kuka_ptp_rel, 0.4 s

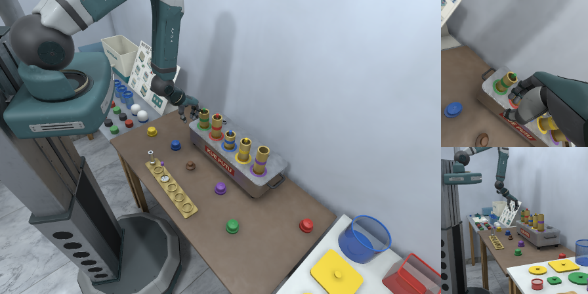R joints -31 57 134 -47 0, 381 213 241, -1 -1 -100, 85 52 -2, 22, tips 15 28 124, 24 66 126, 7 66 125. Torso joints 931. Camera 330 -589 900, 17 68 -72, 98 -18 6

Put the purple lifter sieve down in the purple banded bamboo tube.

PTP_REL {A1 3.82, A2 10.05, A3 5.63, A4 -14.66, A5 0.29}
GRIP(22.6)
